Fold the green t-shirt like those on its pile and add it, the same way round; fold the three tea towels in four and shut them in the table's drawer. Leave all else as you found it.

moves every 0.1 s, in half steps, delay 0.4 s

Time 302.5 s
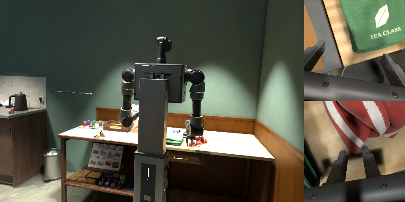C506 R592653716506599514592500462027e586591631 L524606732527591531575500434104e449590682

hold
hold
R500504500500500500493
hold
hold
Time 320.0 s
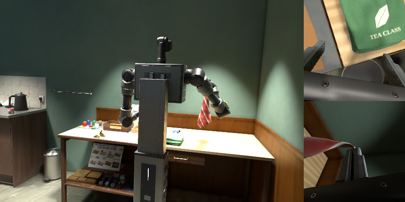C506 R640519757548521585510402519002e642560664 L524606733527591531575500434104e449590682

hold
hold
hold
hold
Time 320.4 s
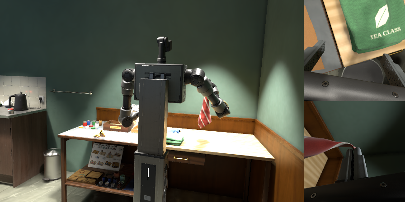C506 R640519757548521585510402519002e642560664 L524606733527591531575500434104e449590682

hold
hold
hold
hold
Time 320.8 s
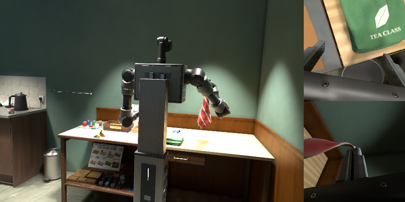C506 R640519757548521585510402519002e642560664 L524606733527591531575500434104e449590682

hold
hold
hold
hold
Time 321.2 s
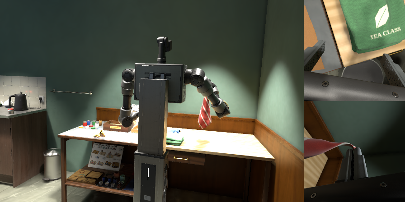C506 R640519757548521585510402519002e642560664 L524606733527591531575500434104e449590682

hold
hold
hold
hold
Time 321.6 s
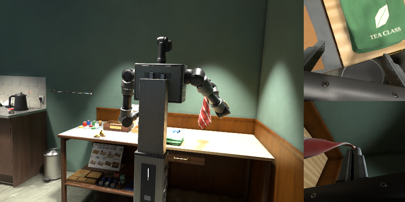C506 R640519757548521585510402519002e642560664 L524606733527591531575500434104e449590682

hold
hold
hold
hold
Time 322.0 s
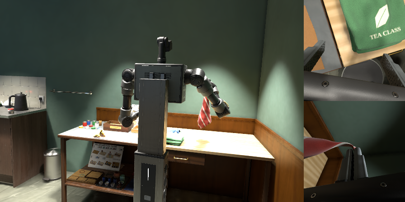C506 R640519757548521585510402519002e642560664 L524606733527591531575500434104e449590682

hold
hold
hold
hold
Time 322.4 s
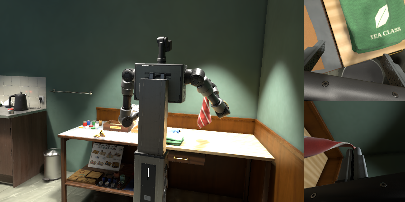C506 R640519757548521585510402519002e642560664 L524606733527591531575500434104e449590682

hold
hold
hold
hold
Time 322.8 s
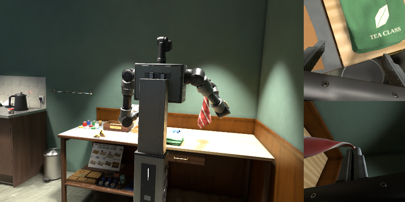C506 R640519757548521585510402519002e642560664 L524606733527591531575500434104e449590682

hold
hold
hold
hold
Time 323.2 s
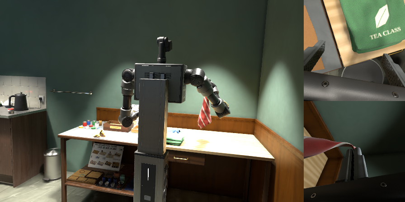C506 R640519757548521585510402519002e642560664 L524606733527591531575500434104e449590682

hold
hold
hold
hold
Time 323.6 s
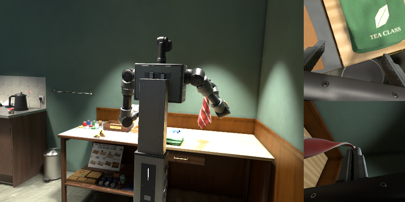C506 R640519757548521585510402519002e642560664 L524606733527591531575500434104e449590682

hold
hold
R482498503500496500500
R464498505500492500500
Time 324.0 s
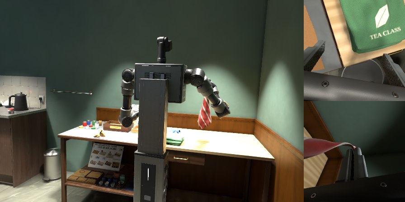C506 R640519757548521585510402519002e642560664 L524606733527591531575500434104e449590682

R444498506502488499500
R430494508502484499500
R424494510502482499500
R424498510500482500500
R425494507501482498500
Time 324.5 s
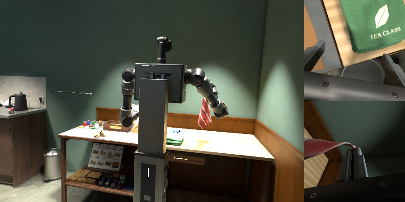C506 R637519758545521587510402519002e639562666 L524606732527591531575500434104e449590682

R423498508500482500500
R426494509502482499500
R424498510501482502500
R423496508502482499500
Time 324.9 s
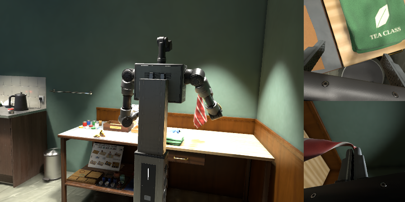C506 R624518759536520591507402519002e629567671 L524606733527591531575500434104e449590682

R423496508502482499500
R423496508502482499500
R426498509500482500500e448508516
R440498507500486500500e456506514
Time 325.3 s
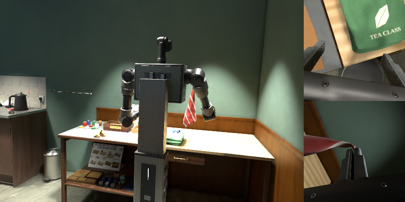C506 R608517761524520595505402519002e618571675 L524606733527591531575500434104e449590682

R456498505500490500500
R478498502
hold
hold
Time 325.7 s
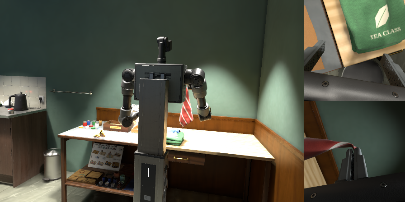C506 R591516763511519598502402519002e609572679 L524606733527591531575500434104e449590682

hold
hold
hold
hold
